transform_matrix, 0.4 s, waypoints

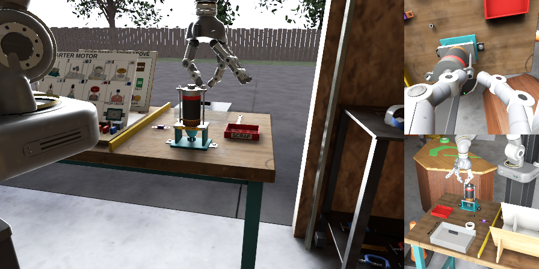R 523 -99 210, 0 0 -100, 17 -99 0, 16, tips 0 -20 176, 30 121 160, 0 19 178, -30 124 157. Base. Camera -167 -529 329, 79 50 -34, 54 -84 1
matrix: 0.986 0.166 -0.003 0.523 0.166 -0.986 -0.002 -0.099 -0.003 0.001 -1.000 0.210; gripper: 0.016; thumb: 0.000 -0.020 0.176; index: 0.030 0.121 0.160; middle: 0.000 0.019 0.178; ring: -0.030 0.124 0.157
base: 0.000 0.000 0.000

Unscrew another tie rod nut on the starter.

matrix: 0.801 -0.598 -0.003 0.522 -0.598 -0.801 0.001 -0.097 -0.003 0.001 -1.000 0.210; gripper: 0.018; thumb: 0.000 -0.022 0.176; index: 0.030 0.124 0.157; ring: -0.030 0.124 0.158
base: 0.000 0.000 0.001
